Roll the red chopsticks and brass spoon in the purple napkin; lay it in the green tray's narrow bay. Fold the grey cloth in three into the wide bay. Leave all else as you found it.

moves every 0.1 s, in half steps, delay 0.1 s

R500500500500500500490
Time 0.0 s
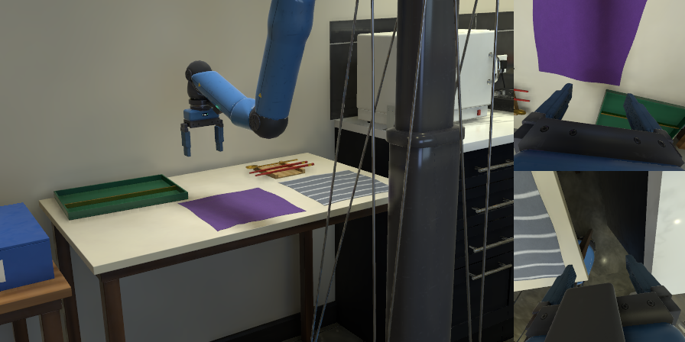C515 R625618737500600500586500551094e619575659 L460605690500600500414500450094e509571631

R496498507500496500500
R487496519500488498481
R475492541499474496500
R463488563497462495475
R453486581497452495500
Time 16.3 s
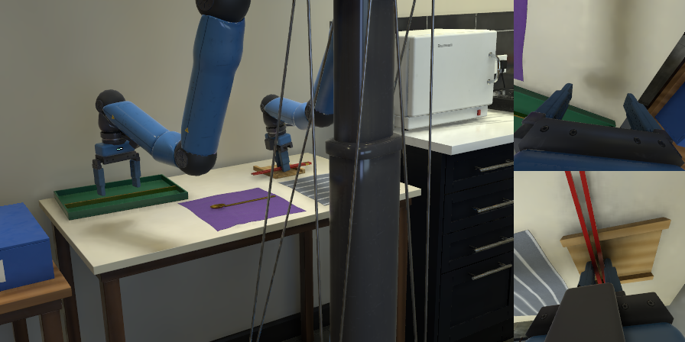C515 R522640764515598509448500586021e548576687 L407618642500600500425500434094e465583594

hold
hold
hold
hold
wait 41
R500490498
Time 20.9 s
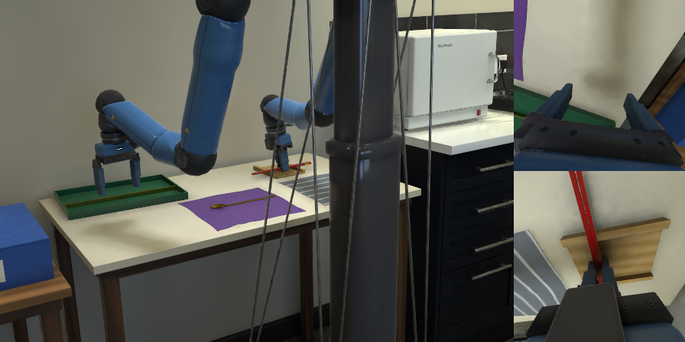C515 R522640764515598509448500586013e548576687 L407618642500600500425500434094e465583594

R500478498
R497466495502500500500
R493458488502502500500
R485462469502502500500
R475472450502500500500
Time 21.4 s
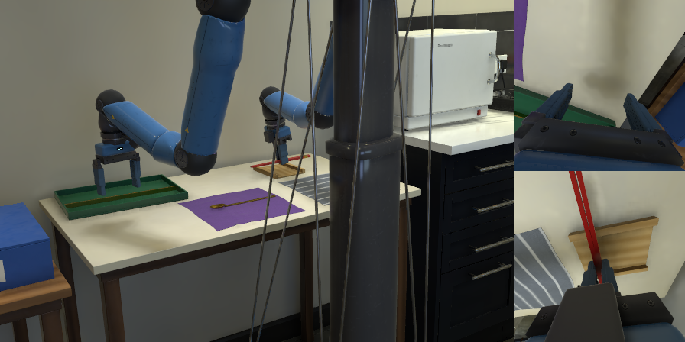C515 R520632762515598510449499586013e548577685 L407618642500600500425500434094e465583594

R466486430503500503500
R458496415505502503500
R453502408505502503500
R452504405503502503500
R454506406503502503500
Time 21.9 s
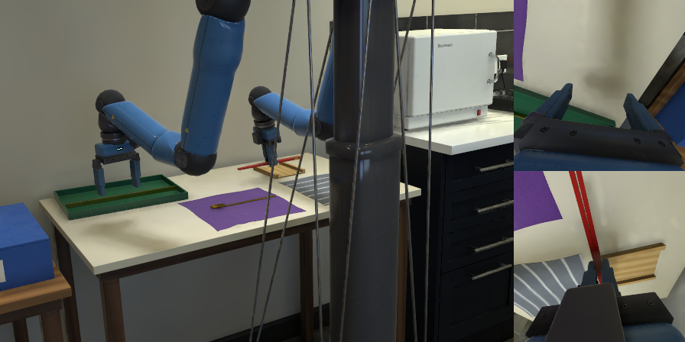C515 R510629740512598515450494586013e550583671 L407618642500600500425500434094e465583594

R453506408505500503500
R451504407505500505500
R451504407503502505500
R454504406503502503500
R453506408505500503500
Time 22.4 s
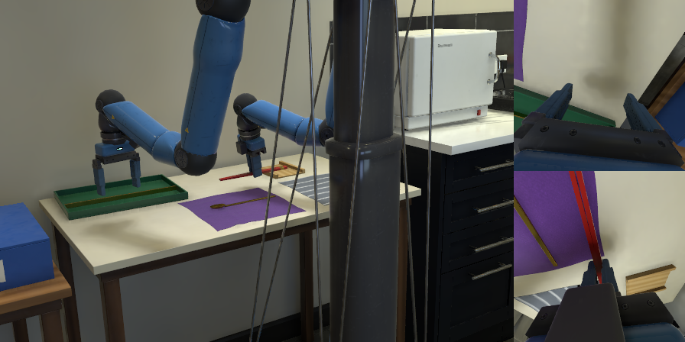C515 R497631714510598519451488586013e555586657 L407618642500600500425500434094e465583594

R453506410505500503500
R457508417503502503500
R465518433501502502500
R475526452501500502500
R486532474
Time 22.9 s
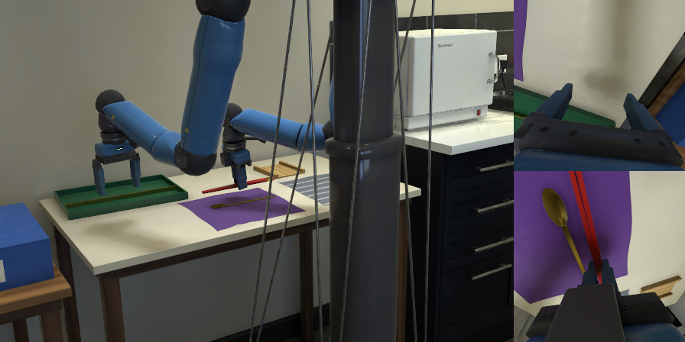C515 R486634692508597524452483586013e556587651 L407618642500600500425500434094e465583594

R494534490
R499528498
R500516500
R500508500
hold
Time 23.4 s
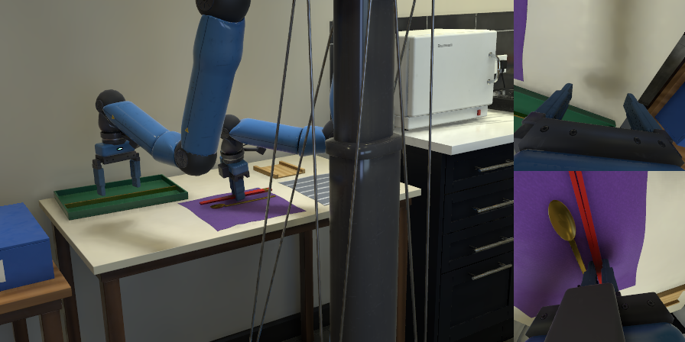C515 R485641690507597524452482586013e556587651 L407618642500600500425500434094e465583594

hold
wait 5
R500498500500500500508 L507502506500508500500
R500496500500500500510 L514504516500518500500
L526508527500530500500
R502496500 L536510538500540500500
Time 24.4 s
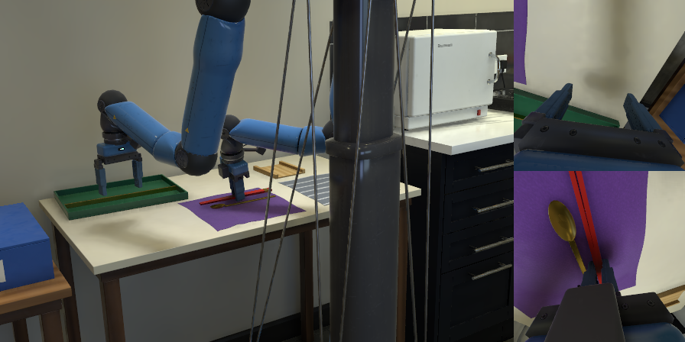C515 R485641690507597524452482586013e556587651 L409619645500600500419500442094e467583594

R502492500 L544514546500550500500
R500486500 L547514549500554500495
R500474500498500501500 L549514550500556500500
R501464502498500501505 L549514552502556500481
R506466510496500501500 L549514552502556499500
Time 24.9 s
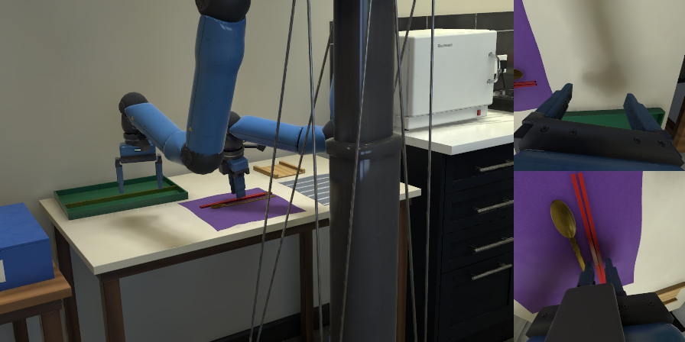C515 R485637690506597523452483586023e556587651 L420622656500600499402500483094e469583597

R507472520494500500500 L549514552500556498469
R511482532491500502500 L549516552500556500500
R514492541489498503504 L551516552500558500484
R517500546486498505500 L551516552500558500500
R517502546486500505500 L550514554502558500485
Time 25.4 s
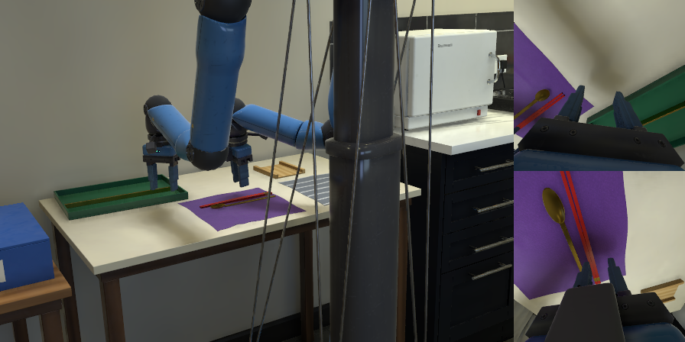C515 R488631698504599515452489587032e555586654 L435627672500600499409500542047e472582604

R517502546487500503500 L550514554502558499500
R517504546487498503500 L549516552500558498500
R514510541489500503500 L544522546500550500500
R512518532491500504500 L536528536500540500500
R509528521493500502500 L523534522502528500500
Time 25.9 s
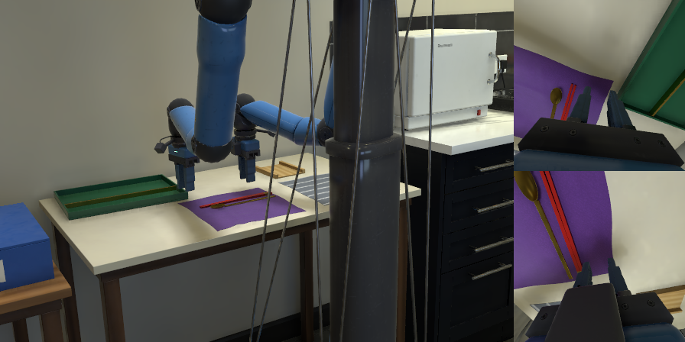C515 R492633709501600503452498588032e553586658 L447632685500600499439501580032e474580611

R505534512 L513536514502514500500
R501528504 L505530505500506500500
R500520500 L500520500
R500510498 L500510498
L500504500
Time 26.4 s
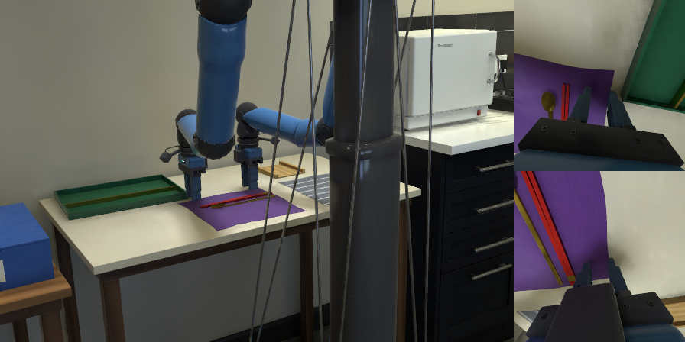C515 R493640713500600500452500588032e553585660 L451640689500600499452501587032e475579613

R500500500 L500500500
hold
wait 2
L500500498
R499502498 L499504496
R499508498 L499508496
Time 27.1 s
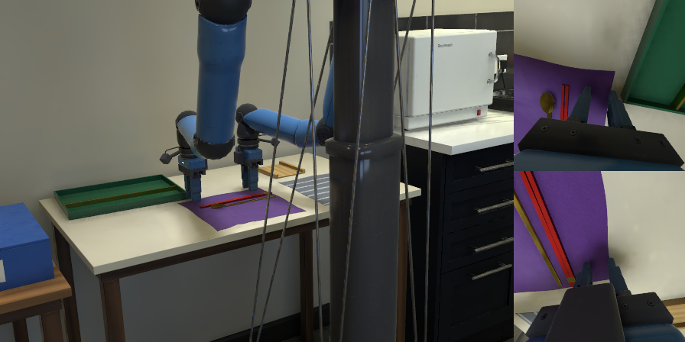C515 R493641713500600500452500588032e553585660 L451641689500600499451500587032e475579613

R499510498 L499510498
R500510500 L500510500
R500510500 L500510500
R500498500 L500500500
hold
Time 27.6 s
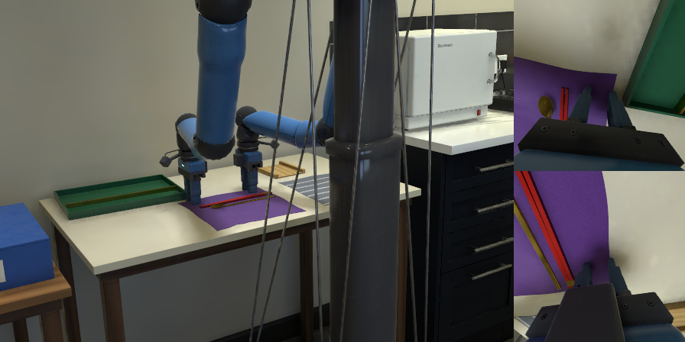C515 R493643712500600500452500588032e553585660 L451643688500600500451500587032e475579613

R500500502 L500500502
hold
hold
hold
R502502500 L502500500
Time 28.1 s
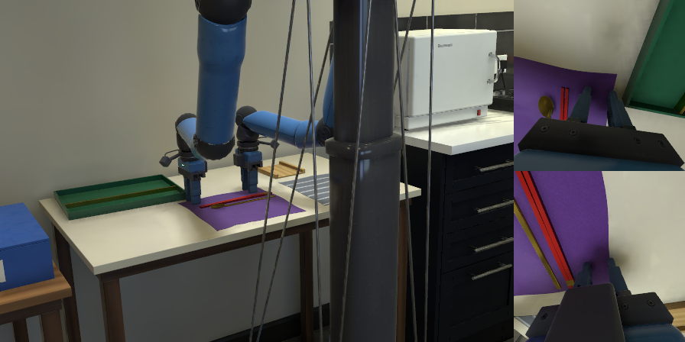C515 R493642712500600500452500588032e553585660 L451643688500600499451500587032e475579613

L502502500
R500504500 L502504500502500499500
R500504500500498500500
L500504498
R500506500498500500490 L500504498498500500490
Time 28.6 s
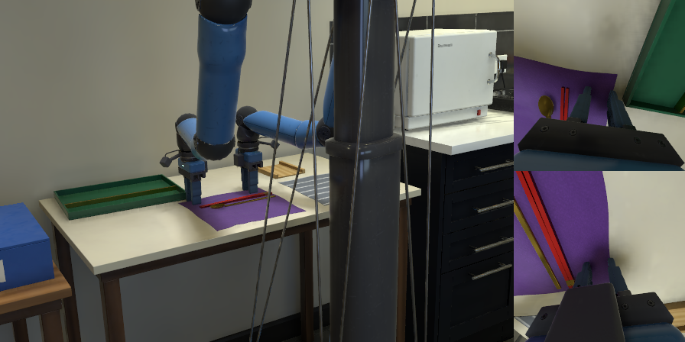C515 R493643712500600500451500587032e553585660 L451643688500600501451499587032e475579612

R502506499498500500490 L503504497498500500490
R503506495500500500490 L503504495500500500490
R504506493 L504504493500500500490
R506506491 L504504491500500500490
R506506491498500500490 L504504491500500500490
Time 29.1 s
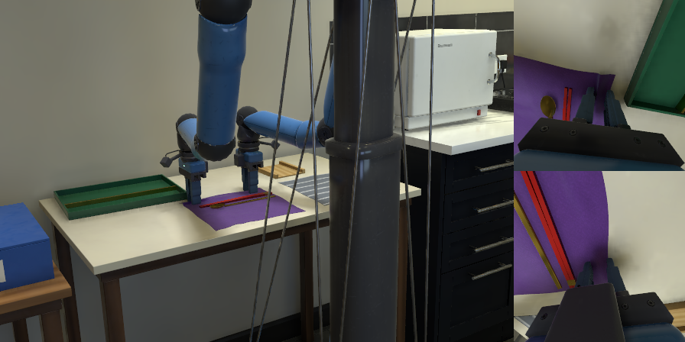C515 R493643712500600500451500587022e554586659 L451643688500600501451499587022e475580611

R505506489498500500490 L504504491498500500490
R504506491500500500494 L504504491498500500491
R506506491500500498494 L504504491500500500494
R506506491 L504504491500500500495
R504506493498500500500
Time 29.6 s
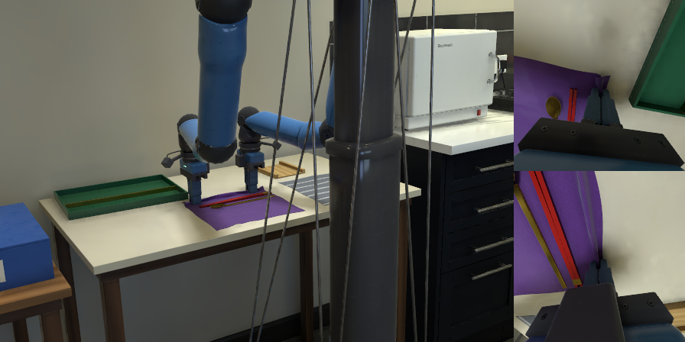C515 R494643710500600501451499587007e555586658 L453643686500600501451499587007e476581609

R503506495 L501504496
L501504496
hold
hold
R503498497502500500500 L501498496502500500500
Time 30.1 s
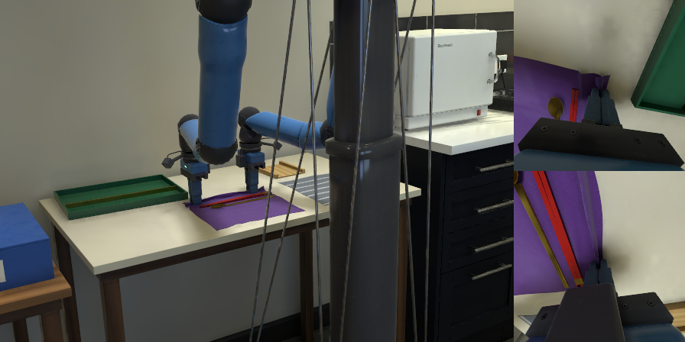C515 R495643709500600500451500587007e556586657 L453643685500600501451499587006e477581608

R506490493506500501500 L502490492506500501500
R507478487513500507500 L505480487513500507500
R511470482520500511500 L509474480520498511500
R517472473529502516500 L516472471527498515500
R522476464536502520500 L520476464534500519500
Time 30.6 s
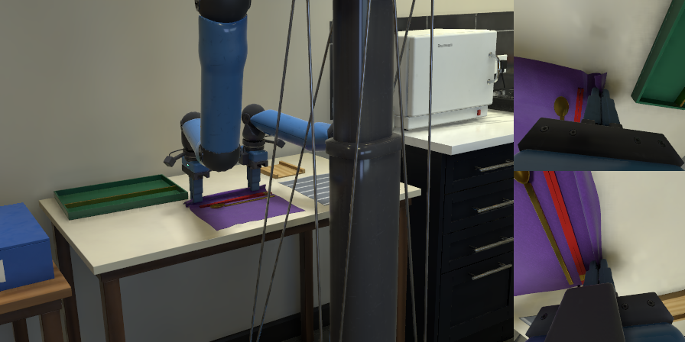C515 R496639707495599509451489587007e562587652 L454639682495599510451489587006e480584600

R525486459540500521500 L521488460540500522500
R525498459540500521500 L523500458540500522490
R522508462534500519500 L521508460534500519500
R519514468527500515500 L517514465527500515500
R514514477516500510500 L512514476518500511500
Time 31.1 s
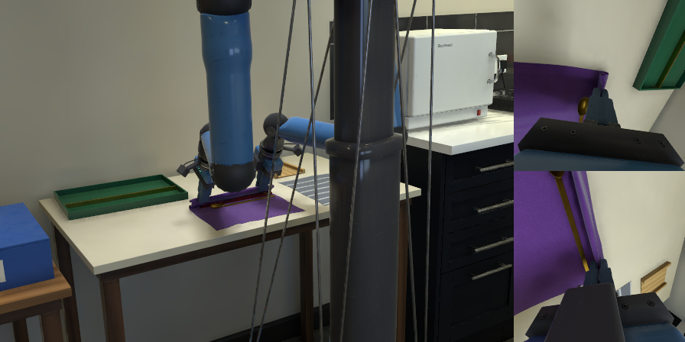C515 R502636696477587543458452577007e588585637 L460636672477588542457452576002e488587569

R510512486509498506500 L508512485509500506500
L504508493503500503500
R502504499
hold
L498500500
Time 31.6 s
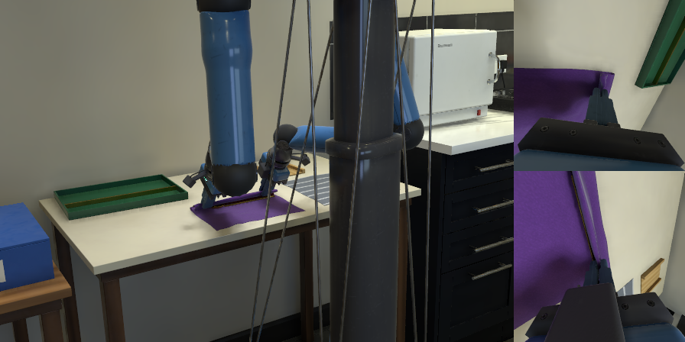C515 R504638692472582550460443572007e596582637 L462639668472582550460443572002e489586560

R500500500500500498505 L498500500500500500510
L498498500500500500507
R502500500500502500509 L499498498500500500513
L500498498
R500500498500500500508 L501496496502500500522
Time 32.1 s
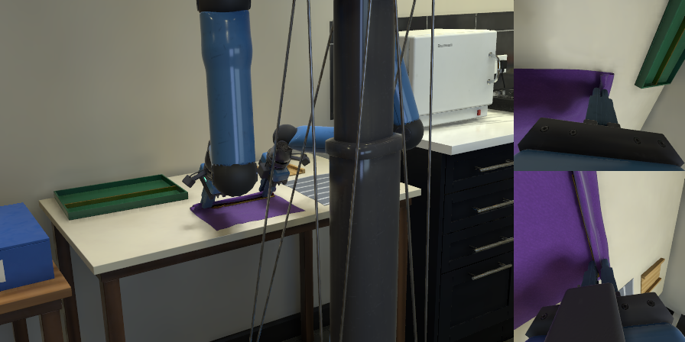C515 R504638692472582550460443572016e596582637 L462639668473582550460443572002e489586560

R504500491499500498500 L504496491498500500500
R511498480495500497508 L511496482494500499508
R517492467487500493500 L518490470487500495500
R523486456480500489500 L523486456480500489500
R528484445471500484500 L530484446471500482500
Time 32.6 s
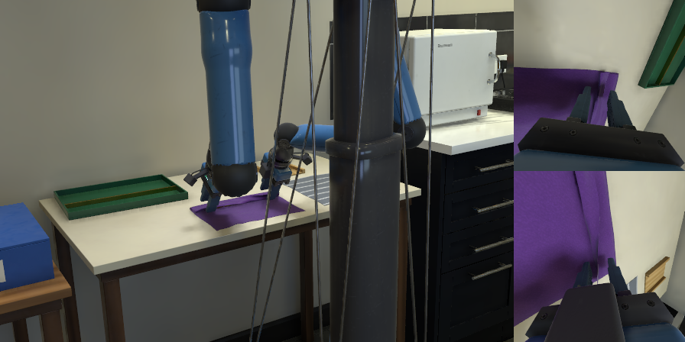C515 R507637688475585546458448575032e598582638 L464637663474585546459448574032e489586557

R533486434464500480500 L535486435466500481500
R538494425462500478500 L541496428462500480500
R539506419462500478500 L544508425460500478500
R535518428464500480500 L538518433464500480500
R526524445469500484500 L528524447471500484500
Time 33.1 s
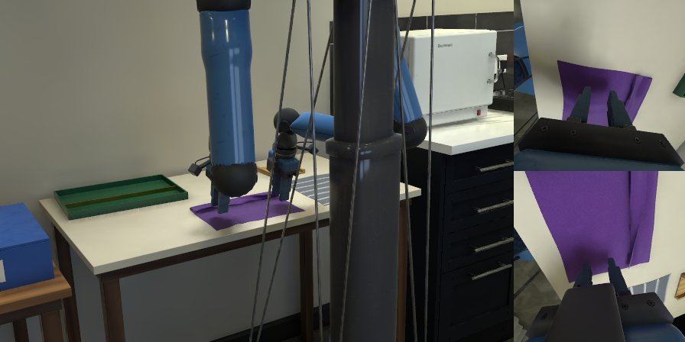C515 R517635669492598517452481586032e599582639 L474635646491598517452481586032e489585557

R514522469480500489500 L518524470480500489500
R505518487489500495500 L507518487487500493500
L501510496
R500502500498500500500
hold
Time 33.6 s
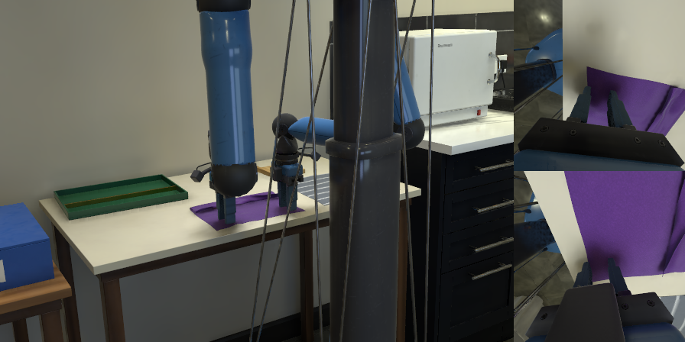C515 R520641662500600501451500587032e597582638 L478640638500600500451500587032e489586559

R500500498
hold
R500504500 L500506500
R500510502 L500510498
R497512503 L502512499
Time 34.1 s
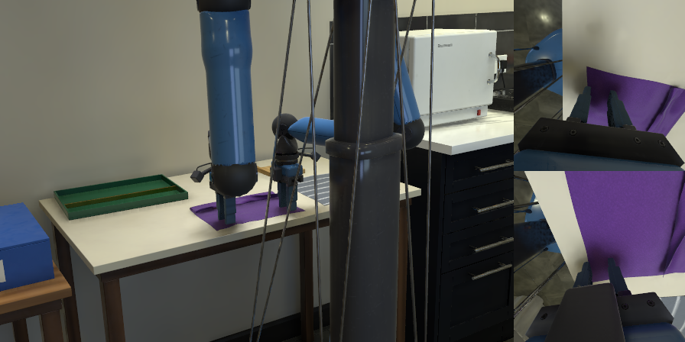C515 R520641661500600500451500587032e597582638 L478641638500600500451500587032e489586559

R498512501 L502512499
L500508498
R500506500500502500490 L500506498500500500490
R499506504500502500490 L498506501500500500493
R497506505500500500490 L497506503498500500485
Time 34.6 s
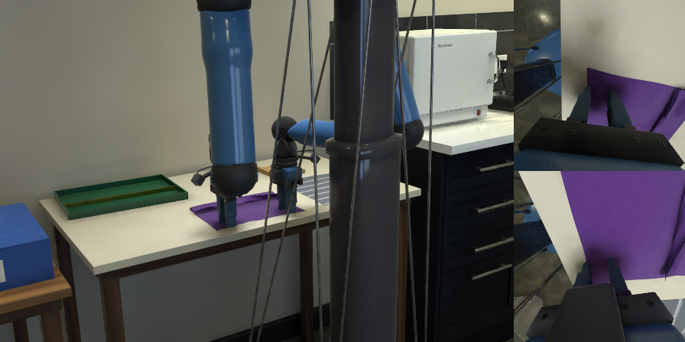C515 R520643662500600500452500588032e596583638 L479643638500600500451499587032e489586559

R496506507 L497506505
R496506509500500500490 L494506507500500500490
R496506509500500500490 L494506509502500500490
R496506509500500500490 L494506509500500500490
R495506511500500500490 L494506509500500500492
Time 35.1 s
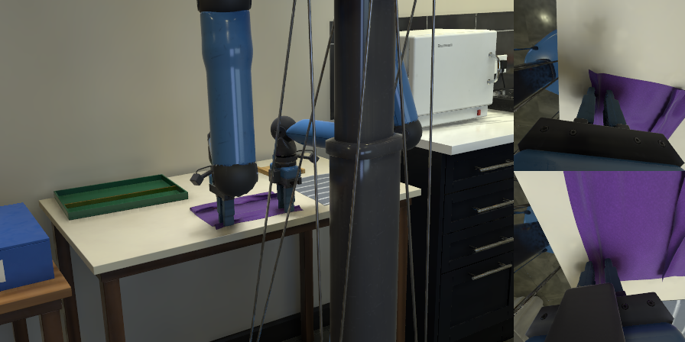C515 R519643663500600500452500587014e594583638 L478643639500600500451500587015e489586561

R496506509500500500494 L494506509500500500492
R496506507500500500494 L496506507500500500492
R499506506 L496506507
R499506506
L498506501500500500495
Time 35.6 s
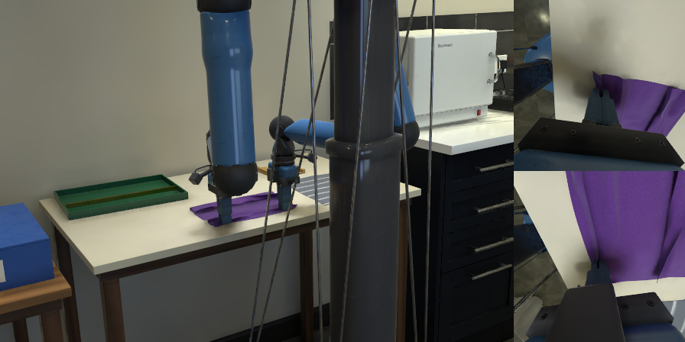C515 R518643665500600499452500587002e593583638 L477643641500600500451500587005e489586562

hold
hold
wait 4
R500506502500500500497
hold
hold
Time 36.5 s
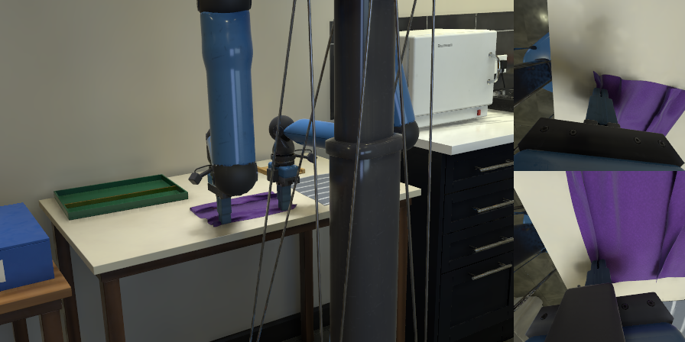C515 R518643665500600499452501587002e593584638 L477643641500600500451500587002e489586562

R500506502502500500504
hold
hold
R501506502500500500490
hold
hold
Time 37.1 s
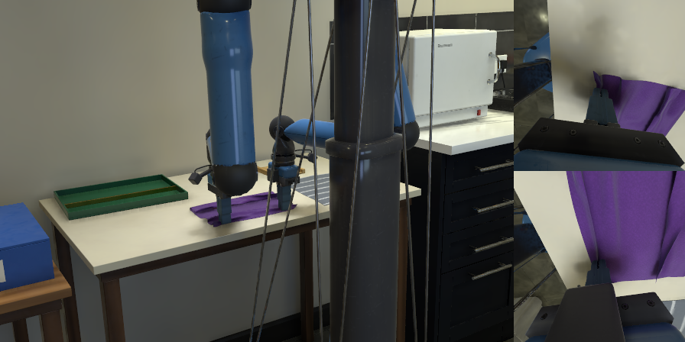C515 R518643665500600500451500587002e593583638 L477643641500600500451500587002e489586562

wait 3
R499496504 L497496503502500500500
R498486510504500501500 L494484507503500503500
R494468517506500501500 L491468512505500503500
R491454520508500502500 L487454519507500504500
R484446529511500505500 L482446529511500507500
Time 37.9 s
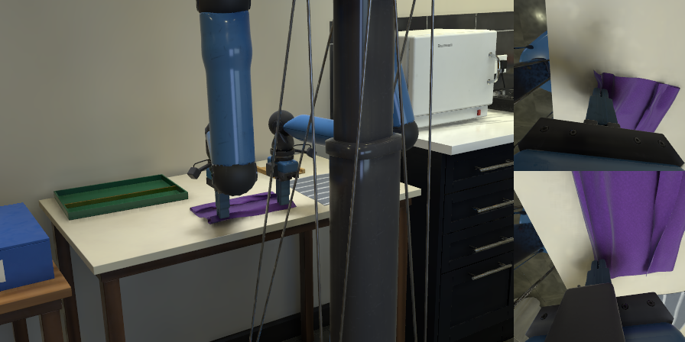C515 R517638668499600503451497587002e593584637 L475638643499600503452496587002e489587562

R479444540513500507500 L478444538513500507500
R476450547513502505500 L474448547511500507500
R472458553511502505500 L470456552509500506500
R469466558507500504500 L467468558507500506500
R468476560 L466478560
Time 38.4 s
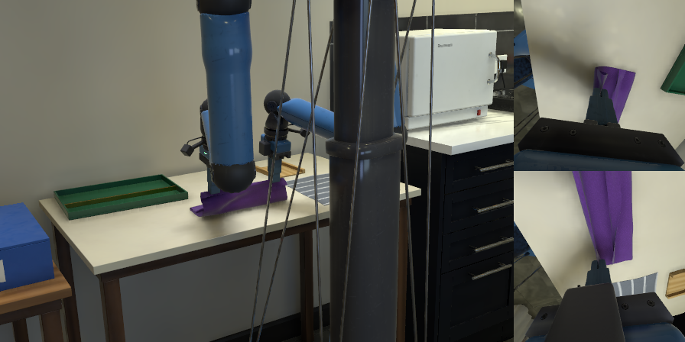C515 R510624680493599513452485587002e586585639 L469624655493599513452485587002e488587571

R466492561500500498500 L466490561498500500500
R465504563497500497500 L464502561495500497500
R468514562491500494500 L466516560491500496500
R469524558487500493500 L467524558487500493500
R473532551485500492500 L471530550485500492500
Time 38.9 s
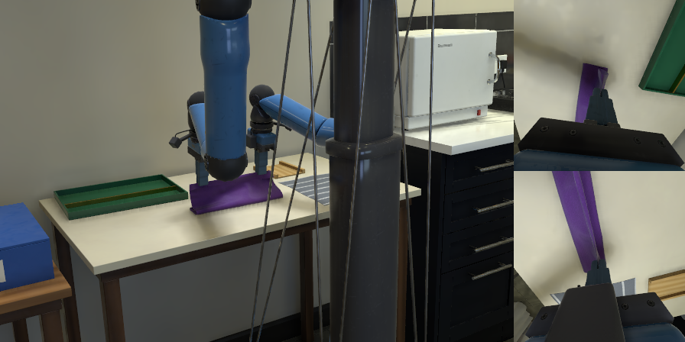C515 R501624697496600508452491587002e568588647 L459624672495600508452491587002e483586590

R477536544485500492500 L477536544485500492500
R480538536486500490500 L480540536485500492500
R484540531486500490500 L482540529485500492500
R487538526487500493500 L485538525487500495500
R488532522489502495500 L488534524489500495500
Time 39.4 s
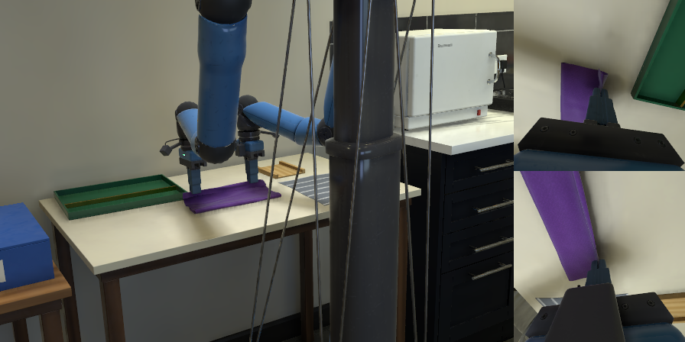C515 R495635708504600493451508587002e554586659 L453635683504600494452507587002e476580609

R492524516493502496500 L490524516491500496500
R496514509495500497500 L494516509495500497500
R499506504
hold
hold
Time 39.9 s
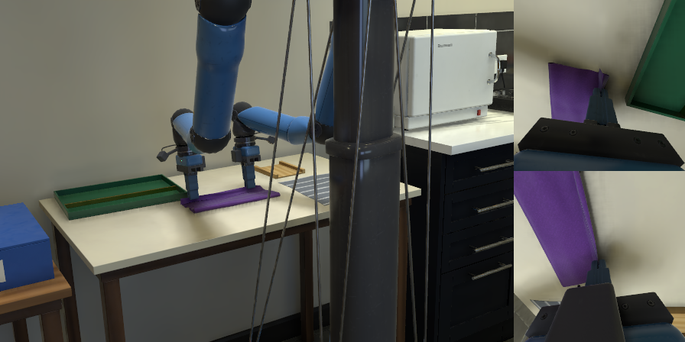C515 R493640711507599487452514587002e548584665 L451639687507599488452514587002e472576618

hold
R500500500500500498510 L500500500498500500510
R500498500500500498515 L500498500498500500515
R500498500 L500500502
R500500502500500500522 L498502501500500502522
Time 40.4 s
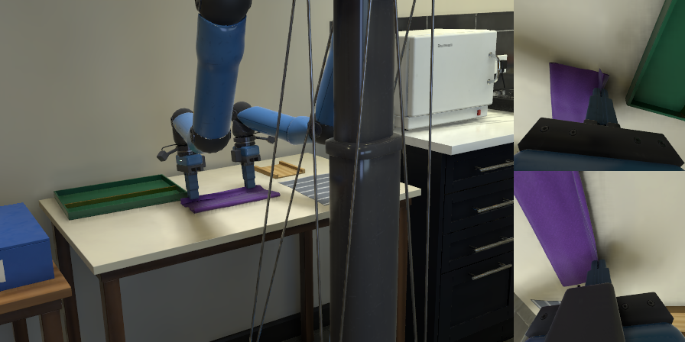C515 R493639711508599488452514587002e548584665 L451639687507599488452514587002e472576618

R499500506 L497500505
R496496509501500502514 L498496510502500500515
R493488511505500503500 L495488511503500503500
R494480509507500504522 L494480509505498503523
R500472498509500504500 L498472500509500504500
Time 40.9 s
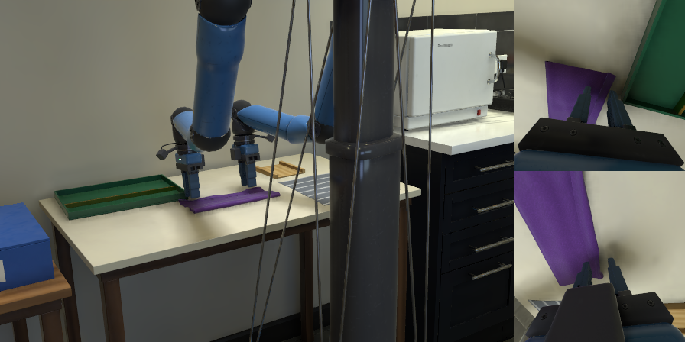C515 R492638713506599490452511587039e548583665 L450638689505599489452512587039e472575619

R510466486511500507540 L504468484513500507540
R526472470513498507500 L510472461513500507500
R539482454511498505500 L515482442509500504500
R547496446 L513496431505500503500
R546508448502500500500 L511508433
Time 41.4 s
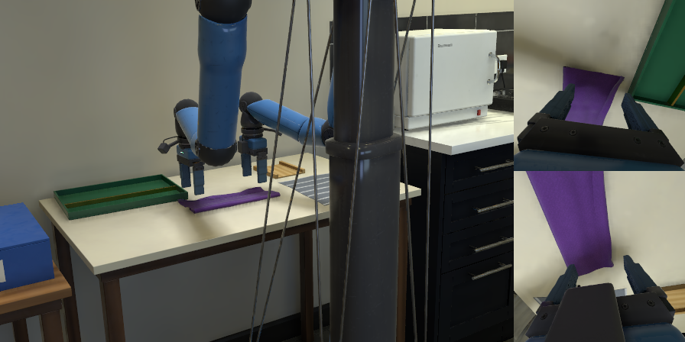C515 R500631704501600500451500587086e560587654 L452631677500600500451500587086e478583603

R537510462 L507510448
R523508475 L502508468
R511504488 L500504484
hold
hold
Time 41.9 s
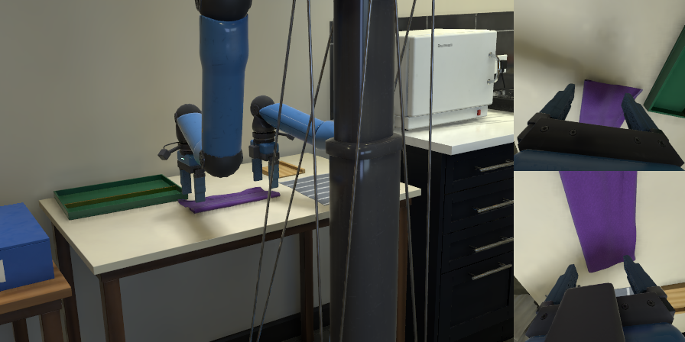C515 R505633698500600501451500587086e566587648 L453633669500600499451500587086e480585595

hold
R500500500
hold
R498500500
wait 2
L500500500
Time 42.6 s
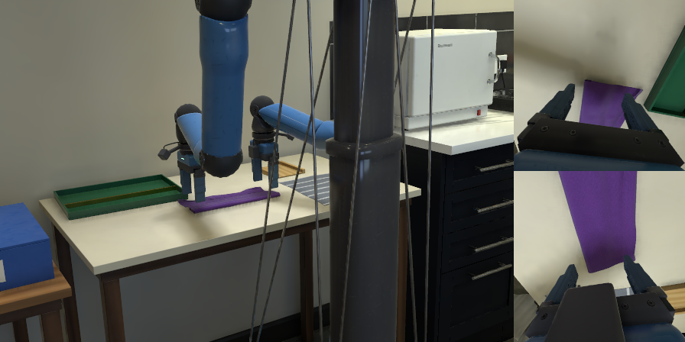C515 R505633698501600500451500587086e566587648 L453633669500600499451501587086e480585595

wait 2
R500518502500502500500 L500518502
R500538502 L499538504502502499500
R499544504500502502500 L499544506
R499538504500502502493 L499538504500500500493
R500522498 L500522500500500500500
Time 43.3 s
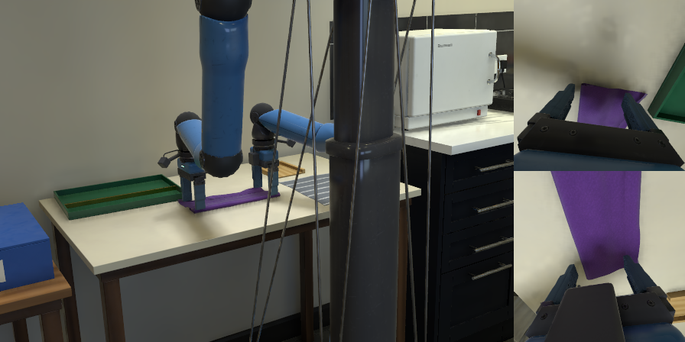C515 R505640699500600500452500588086e566588648 L453640670500600500452500588086e480585595

R503506495 L501508496
R504500493 L503500495
R503500495500500500493 L503500495500500500493
R503502495 L503500495
R503502495498500500493 L503500495500500500493
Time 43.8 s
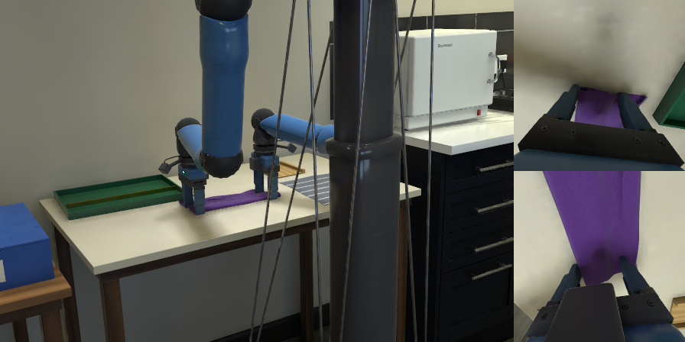C515 R505642698500600500453500588072e567588647 L453643669500600500452500588072e480585594

hold
R500500498500500500493 L500500500500500500493
hold
R500502500498500500493 L500500500500500500493
hold
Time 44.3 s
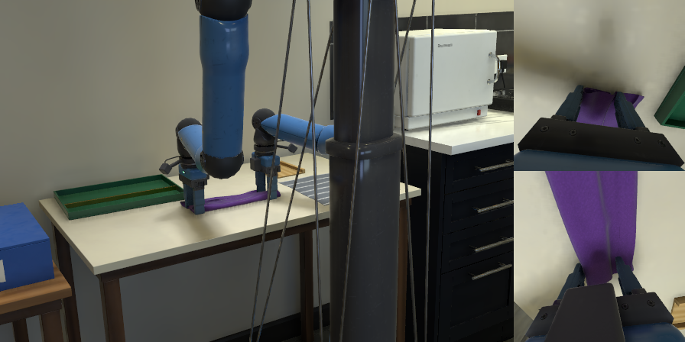C515 R506642697500600501453499588059e568588647 L454643669500600500452500588058e480586593

R500500500500500500493 L500500500500500500493
hold
R500502498500500500493 L500500500500500500493
hold
R502500500498500500493 L500500498500500500493
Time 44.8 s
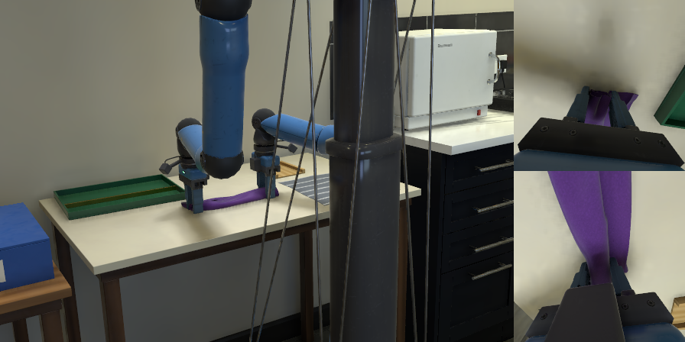C515 R506642697500600500453499588038e568588647 L454643669500600501452500588037e480586593

hold
R500502500 L500500500500500500493
hold
L500500500500500500493
hold
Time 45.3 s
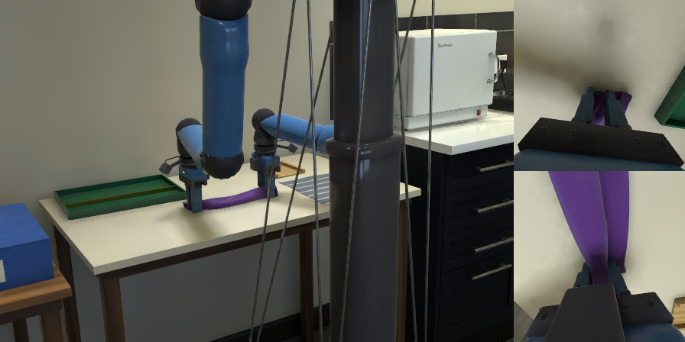C515 R506642697500600500453500588031e568588647 L454643669500600501452499588023e481586593

L500500500500500500494
hold
L500500500498500500497
hold
L500500500500500500497
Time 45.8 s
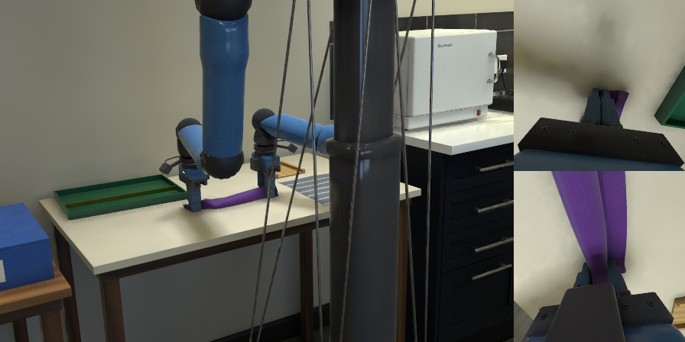C515 R506642697500600500453500588031e568588647 L454643669500600500452500588007e480586593

hold
hold
L500500500500500500504
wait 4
R500500500
R500498500500498500497
hold
hold
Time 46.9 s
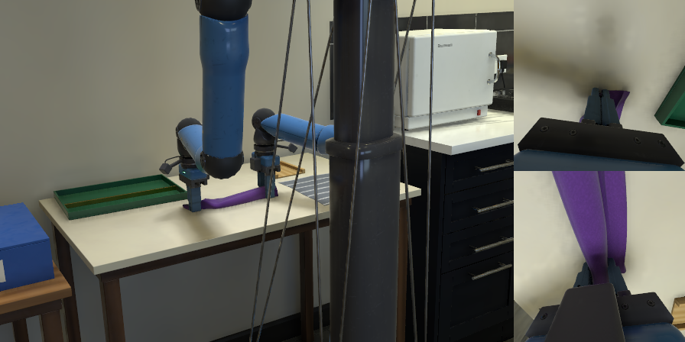C515 R506642697500600500452500588031e568588647 L454643669500600500452500588006e480586593

R500500500500500498497
hold
R500500500500500500497
hold
hold
